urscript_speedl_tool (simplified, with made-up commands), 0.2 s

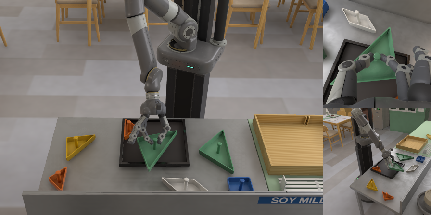R 10 1195 1279, 8 74 -67, -98 -8 -20, 11, tips 0 -19 176, 30 103 172, 0 15 178, -30 103 173. Base. Camera 1301, 2 62 78, 100 -3 0

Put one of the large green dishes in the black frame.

speedl(in_tool([-0.084, -0.196, -0.102, 0.60, 0.07, -0.67]), a=5)
rq_move(255)
set_thumb([0.000, 0.000, 0.000])
set_index([0.000, 0.000, 0.000])
set_middle([0.000, 0.000, 0.000])
set_ring([0.000, 0.000, 0.000])
set_base([0.000, 0.000, 0.00])
